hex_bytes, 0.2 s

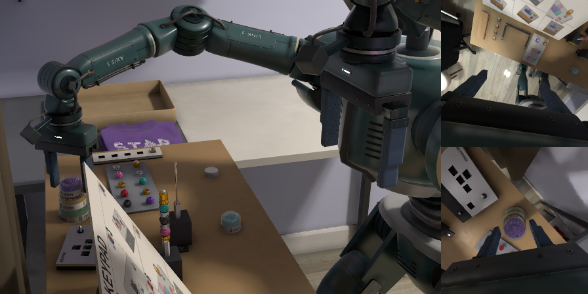R -292 580 1102, 0 100 0, -95 0 31, 60. L 160 325 686, 0 100 0, -39 0 92, 110. Base. Camera 654, 0 42 91, 100 0 0

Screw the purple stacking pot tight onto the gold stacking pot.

80280B7E7801801627738800800800800800800000800800800
